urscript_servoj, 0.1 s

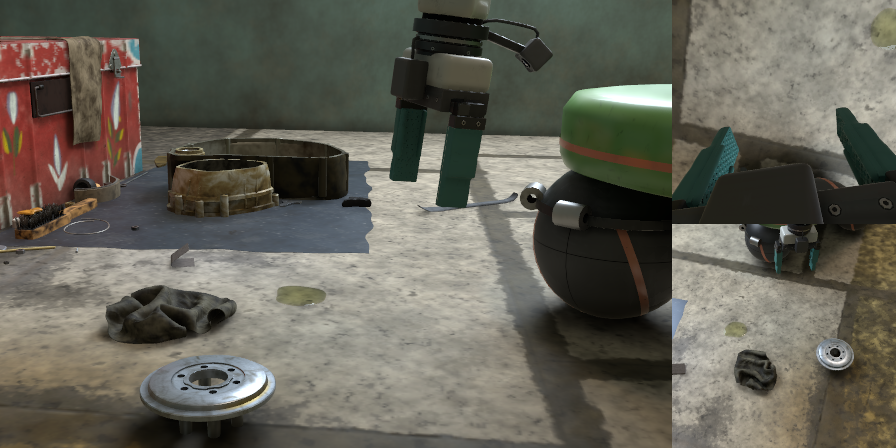R joints 54 -23 9 105 6 -77 -45, 363 -247 179, 8 -7 -99, -32 -95 4, 94. Torso joints 39. Camera 902 277 326, -61 -75 -25, -78 63 1
servoj([0.9484, -0.4002, 0.1626, 1.8371, 0.1054, -1.3384, -0.7920])
rq_move(0)
set_torso([0.039])

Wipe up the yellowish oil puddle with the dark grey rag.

servoj([0.9750, -0.3232, 0.1233, 1.7542, 0.0912, -1.2788, -0.6372])
